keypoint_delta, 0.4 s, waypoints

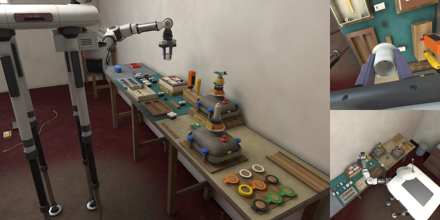R 23 366 1629, 0 100 -1, 90 0 44, 34. Base. Camera 1470, 1 43 90, 100 -2 0

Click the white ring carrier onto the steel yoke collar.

R500500500511500505489500496 B490424499
